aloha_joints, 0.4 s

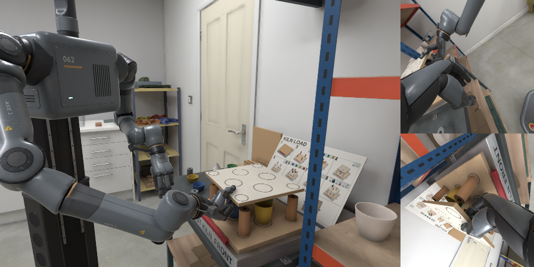R joints 29 20 -54 56 -39 33 -116, 594 88 175, 28 89 35, 13 32 -94, 6, tips 17 36 123, 25 58 124, 6 59 123, -14 43 56. L joints -31 31 -39 133 0 -52 7, 313 107 112, 0 -1 -100, -83 56 -1, 36, tips 17 -21 123, 26 -73 124, 6 -73 125, -13 -40 66. Torso joints 880. Base. Camera 782 -541 498, -42 88 -21, 90 43 0
[-0.547, 0.544, -0.680, 2.317, -0.005, -0.903, 0.118, 0.37, 0.017, -0.021, 0.123, 0.026, -0.073, 0.124, 0.006, -0.073, 0.125, -0.013, -0.040, 0.066, 0.505, 0.342, -0.945, 0.980, -0.683, 0.584, -2.024, 0.07, 0.017, 0.036, 0.123, 0.025, 0.058, 0.124, 0.006, 0.059, 0.123, -0.014, 0.043, 0.056, 0.880, 0.000, 0.000, 0.000]

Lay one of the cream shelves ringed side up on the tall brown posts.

[-0.549, 0.542, -0.682, 2.318, -0.010, -0.904, 0.119, 0.38, 0.017, -0.021, 0.123, 0.026, -0.074, 0.125, 0.006, -0.073, 0.125, -0.013, -0.040, 0.066, 0.520, 0.293, -0.926, 0.885, -0.650, 0.658, -2.092, 0.00, 0.021, 0.067, 0.108, 0.023, 0.040, 0.117, 0.006, 0.042, 0.115, -0.013, 0.043, 0.056, 0.881, 0.000, 0.000, 0.000]
